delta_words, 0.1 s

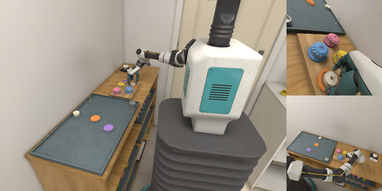R -59 598 1170, 0 100 -6, -90 -3 -43, 27, tips 15 17 124, 15 76 126, 7 43 74, -10 41 65, -22 39 59. Base. Camera 650, 2 52 85, 100 -4 0

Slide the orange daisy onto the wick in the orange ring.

R left 3 up 17 near 4 open 3t500495500i500505500m500500500r500499500l500500500 B500500500
